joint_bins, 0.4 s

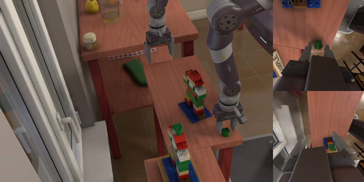R joints -3 44 21 89 0 26 80, 479 -170 952, 0 0 -100, -98 -21 0, 94. L joints -6 51 49 94 -1 -15 -82, 300 161 794, 0 0 -100, -100 -2 0, 45. Torso joints 829. Base. Camera 656 958 1759, -3 -75 -65, -98 15 -12

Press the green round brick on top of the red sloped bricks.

128 128 128 128 128 128 128 255 127 137 128 120 128 127 128 122 128 128 128 128
